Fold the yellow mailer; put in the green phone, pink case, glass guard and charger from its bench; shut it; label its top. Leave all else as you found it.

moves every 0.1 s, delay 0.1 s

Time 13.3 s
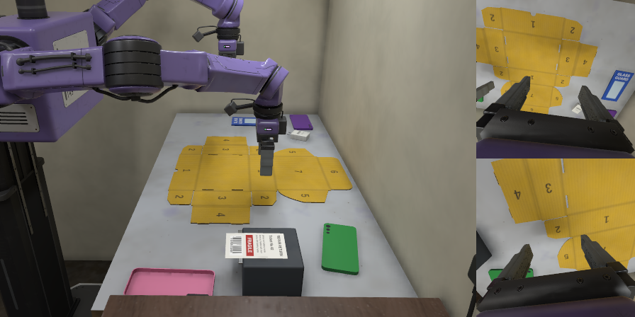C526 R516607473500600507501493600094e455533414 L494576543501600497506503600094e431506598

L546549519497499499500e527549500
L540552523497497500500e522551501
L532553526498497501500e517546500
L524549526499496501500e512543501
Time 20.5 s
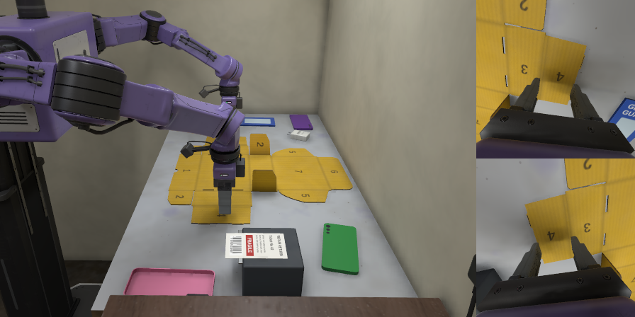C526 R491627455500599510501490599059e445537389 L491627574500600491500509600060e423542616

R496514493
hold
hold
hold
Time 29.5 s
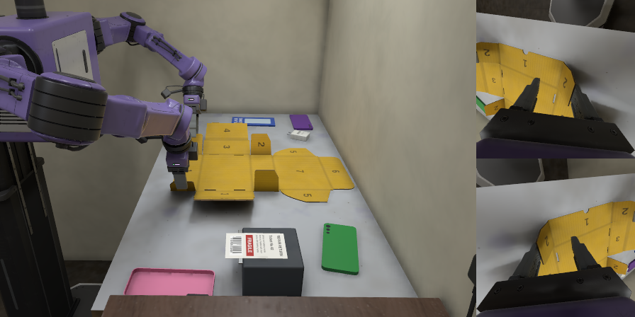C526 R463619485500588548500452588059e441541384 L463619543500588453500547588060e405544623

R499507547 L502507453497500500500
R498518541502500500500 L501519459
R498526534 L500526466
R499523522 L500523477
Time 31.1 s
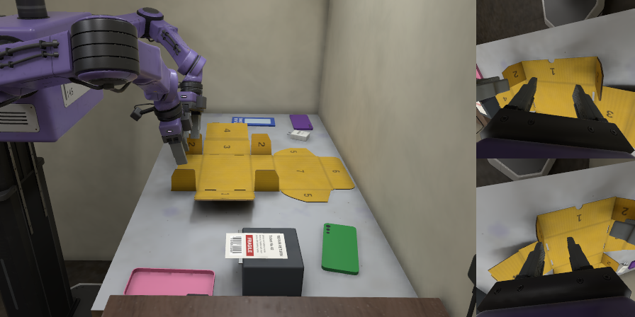C526 R463610489519596520498480598040e449525401 L463612526497592460534539586073e421539617

R499509483482503485500 L500507483502523492503e520503489
R500507488487503489500 L500507483503523492500
R500504493 L499507483503523492503
L499508483503523492500
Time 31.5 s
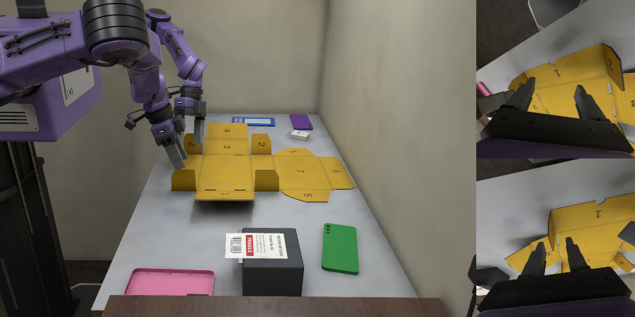C526 R463613484534594501500499600040e451517413 L463615520494593464561532573079e430540612

L500507483502524492503
L500507483502524492500
L500507483502524492503
L500507483502523492500e518505484
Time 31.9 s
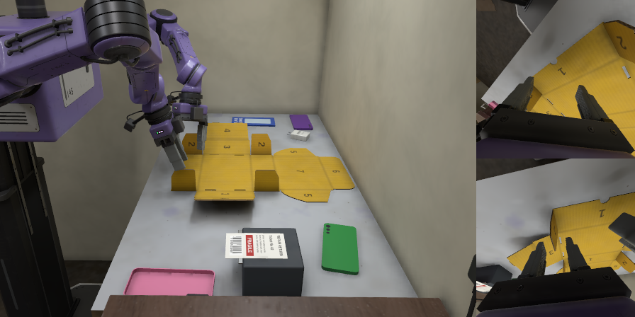C526 R462613484534594500500500600040e451517413 L462617515494594467578525557085e434540608

L500507483502523492503e517506484
L500507483502523492500
L500507483503524492503
L500508483503524492500
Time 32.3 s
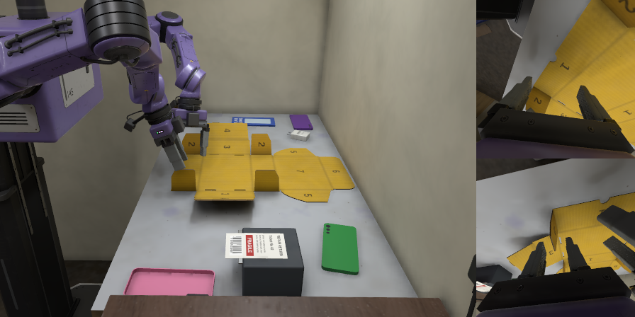C526 R462613484534594500500500600040e451517413 L462619510494595471592517536091e440541602

L500508483503523492503
L500509484502522492500
Re500499500 L500511485502520492500e512508485
L500517489501515494500
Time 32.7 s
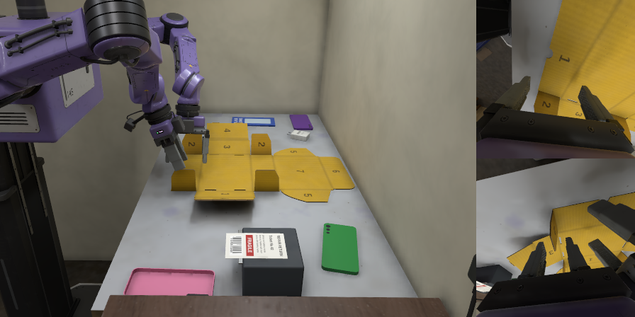C526 R462613484534594500500500600040e451517413 L462622504495597475599508511094e445542596

L500522493
L500519497500505498500
hold
L500505500500501500500
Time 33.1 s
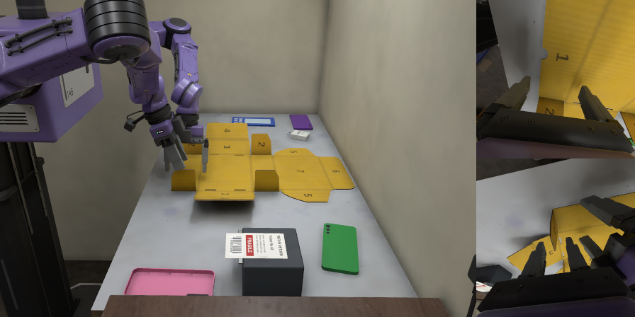C526 R462613484534594500500500600040e451517413 L462628502497597476600503501094e448545593

hold
hold
hold
R503509500500499492500e504506508 L502505500
R505517501500499484500 L503510500
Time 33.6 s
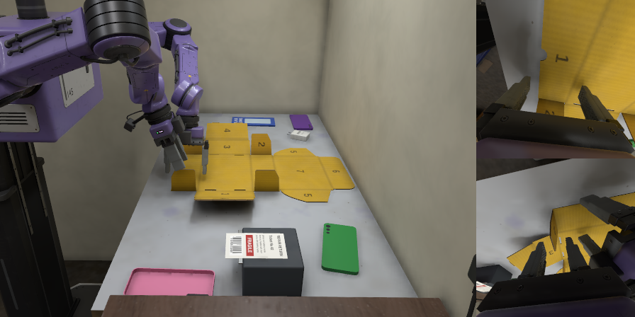C526 R463613484534594500500500600040e451517414 L462629502497597476600504500094e448546592

R504524501500500478500 L503513500
R503526502501500475500 L502512500
R502527503501500475500e509522545 L501509500
R501525503502499476500 L500506500
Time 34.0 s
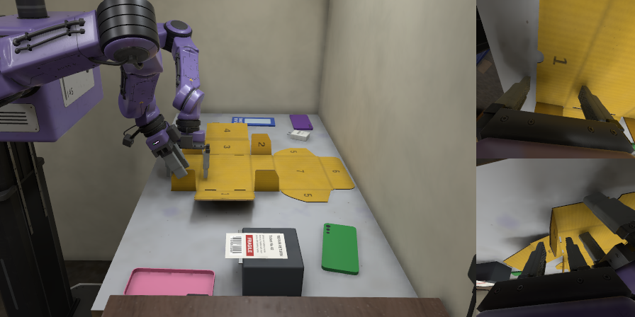C526 R464619484552586499500501600040e454520422 L463632502496597476600504500094e448547591

R501518503502499483500
hold
L500505500
R500501500500500498460
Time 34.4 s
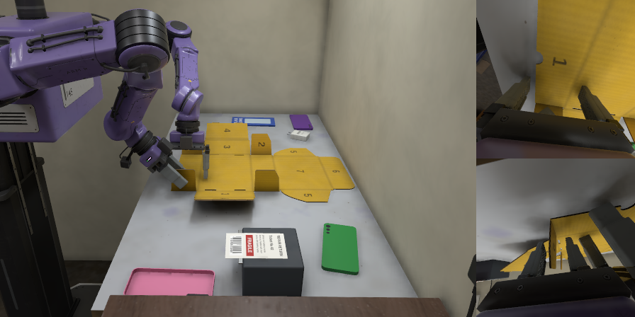C526 R464626485568573500499500600040e456527433 L463632502498597476600502500094e448548591

hold
hold
R501501500
R501501499500500502500
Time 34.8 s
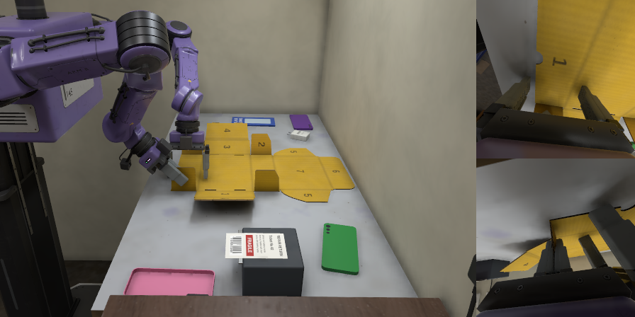C526 R464626485570572500500500600007e456527434 L463632502498597476600502500094e448548591

R503499499499500508500
R506497499499500516500
R508496499499500523500
R509496499499500525500
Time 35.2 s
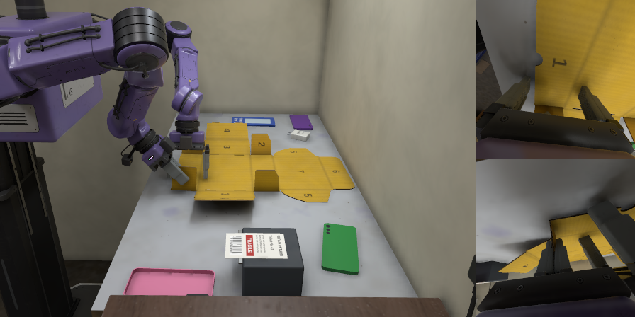C526 R465625485562578500499500600007e456525430 L463632502498597476600502500094e448548591

R510496499499500526500e496493466
R511496500500500526500e496497470
R512496500500500526500e497502473
R512497500500501526500e499508478
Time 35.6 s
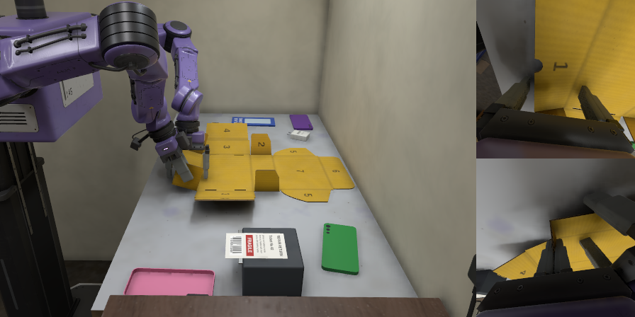C526 R467624485535594500499501600007e454522418 L463632502499597476600501500094e448548591

R512498501500501526500
R512499501500501527500
R512500501500501527500
R512501501500501526500e504522499
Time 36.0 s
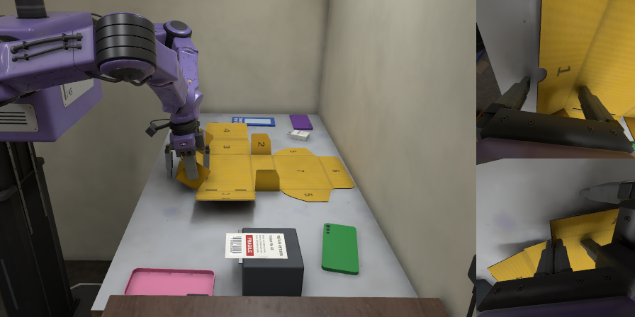C526 R470623485510600500499500600007e454525414 L463632502499597476600501500094e448548591

R512502501500501525500e505525504
R513503501500500525500e506527510
R513504501499500525500e506527516
R513505501499500525500
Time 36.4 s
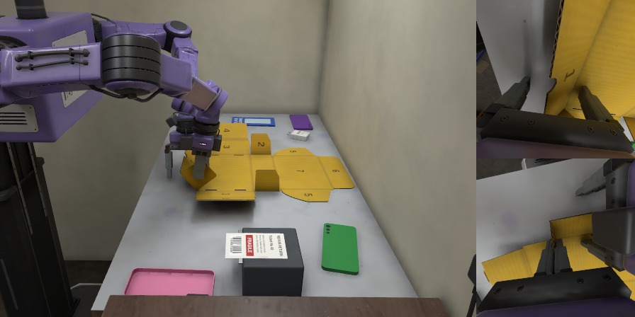C526 R474623485476597500499500600007e456534415 L463632502499597476600501500094e448548591

R512506501499501525500
R512507501500501524500 L501504501
R511508501500501524500 L508498502500500501500
R511509501499500524500 L516492502500499499500e499498502
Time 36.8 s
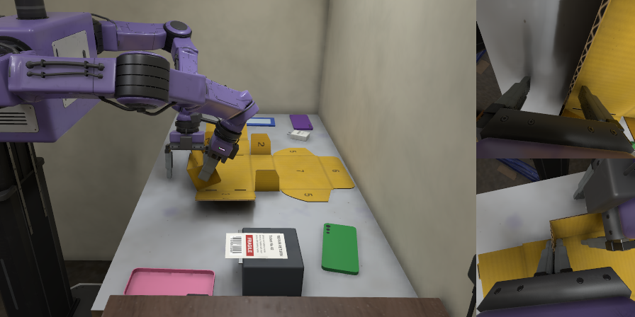C526 R477623485449586500500500600007e457543424 L464632502498597476600502500094e448548591

R510510501499500524500 L523487503500499497500
R508510501499500523500 L524485502500500496500
R505508501500500516500 L518489502
L511493501500500498500
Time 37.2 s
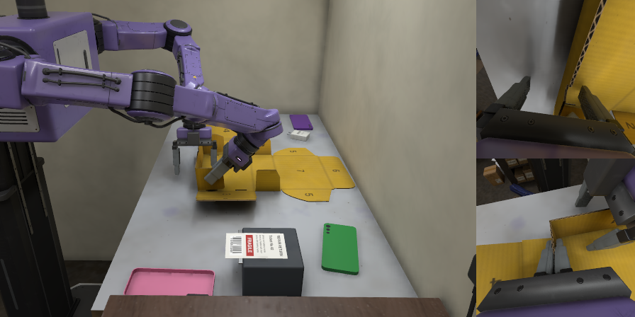C526 R480625485430572500499500600007e457552436 L470629502501597476600499501094e448547592

R500504501500500503500 L504497500
L502499499500500499460
L501500500500500500460
L500500500500500500460
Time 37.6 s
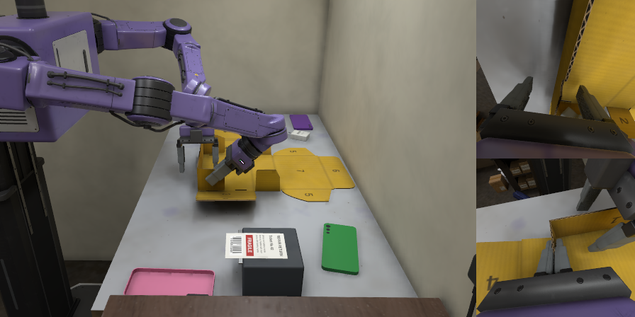C526 R480625485427568500499500600007e455557443 L472628502503597476600497500070e448546592

L500500500500500500460
L500500500500500500460
L500500500500500500484
R500504500500501500524
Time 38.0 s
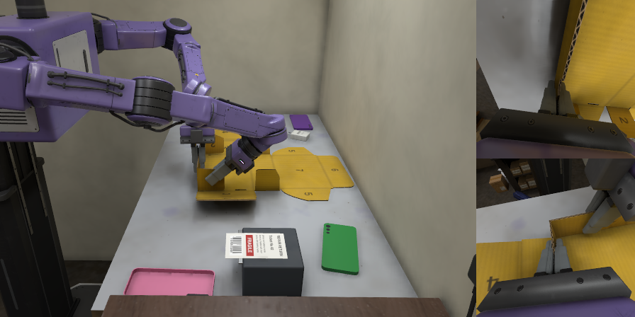C526 R480625485427568499499500600007e455557443 L472628502503597476600498501007e448546592

hold
hold
hold
R501498500500499499509
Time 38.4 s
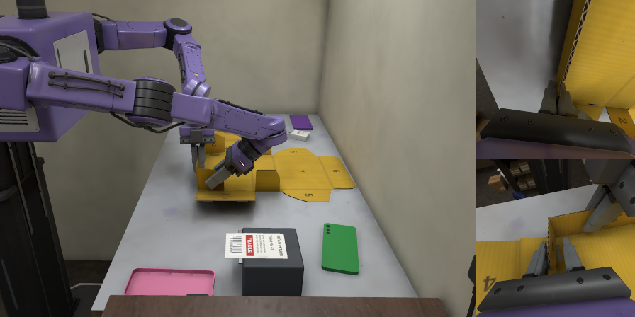C526 R480626485427568500500500600031e455558443 L472628503503597476600497501007e448546592

R505492500503494497500
R510485500505487495510 L500501500
R513479500508482493500 L500503500
R515477500509480492508 L500504500
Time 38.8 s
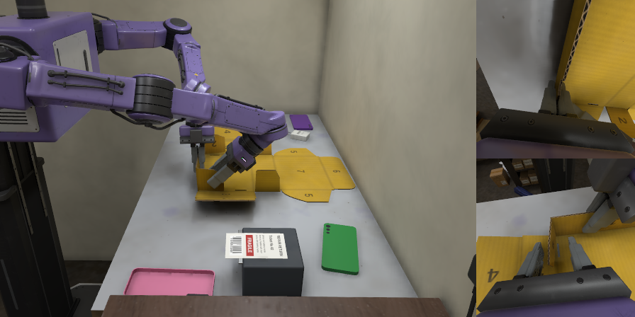C526 R482623485430571495489496599050e455555444 L472628502503597476600497501007e448546592

R516476500510479491500e504483497 L500506500
R517478500509479491505 L500508500
R519482500509479491500
R520487499509479491500
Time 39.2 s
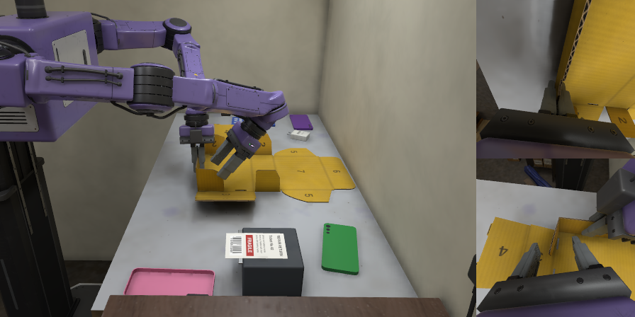C526 R486616485439578489469489594063e456550443 L472628502504597476600496501007e448546592

R521493499510478491500
R521497498510478491504
R522498498510478491500
R522499499509479491500
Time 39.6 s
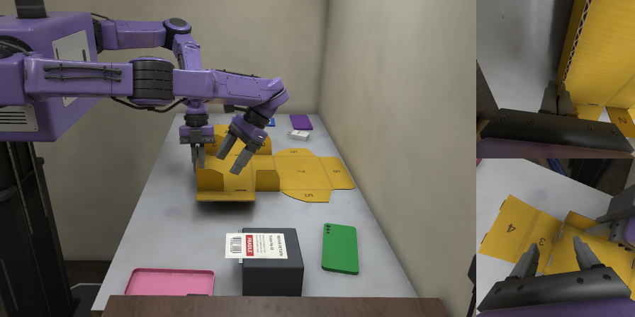C526 R493614484450585484446484583067e456547443 L472628502504597476600496501007e448546592

R522500499509479491500
R523500500509479491504
R523500499510479491500e502499489
R523499500510479491500e502500488
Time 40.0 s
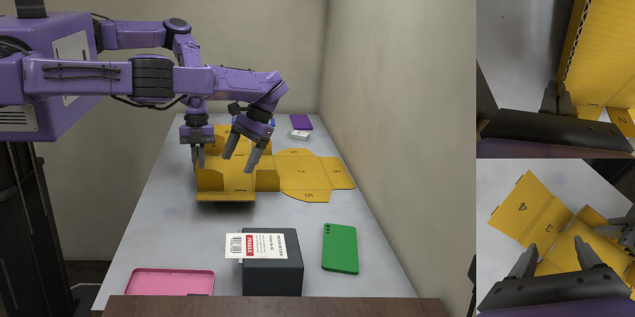C526 R499613484463591483427483566071e456546442 L472628502504597476600496501007e448546592

R523499499510479491500
R522499500509478491504
R522500500509478491500
R522500501509478491500
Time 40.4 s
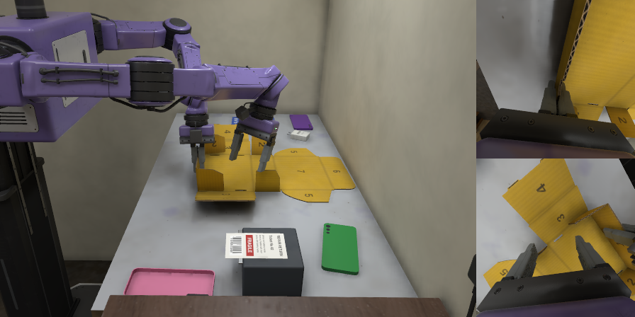C526 R506613484476596485412485545075e457546438 L472628502504597476600496501007e448546592

R522499501510479491500
R522499501510479491505
R522499501510479491500
R522499501510479491500e500505482
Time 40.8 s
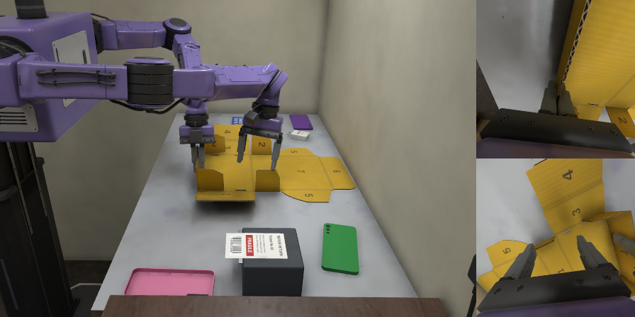C526 R513612484489599491403491522080e457545433 L472628502504597476600496501007e448546592

R519504501508482492500
R515509501507486493500
R510509500504491496500
R506507500
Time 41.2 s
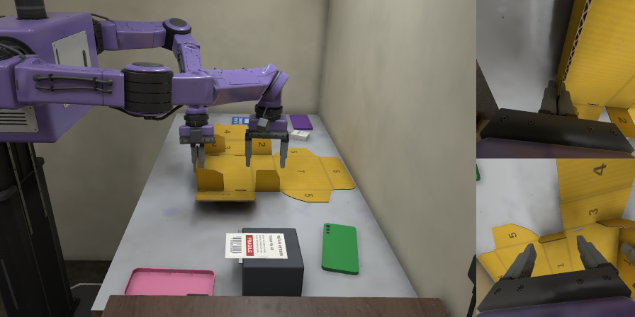C526 R518614484499600499400499501080e457547428 L472628502504597476600496501007e448546592

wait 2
R501501500
hold
R501502500
R502511500
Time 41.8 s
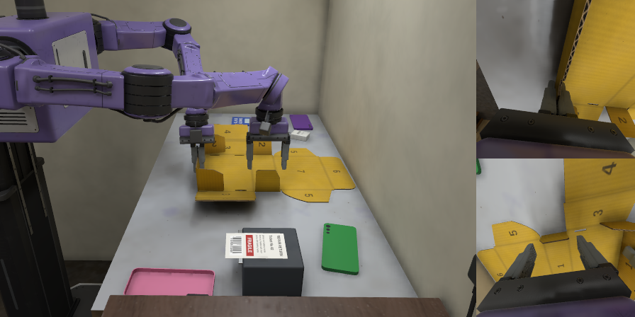C526 R519614484500600500400500499080e457548428 L472628502504597476600496501007e448546592

R503522500
R503531500
R503533500
R499526500
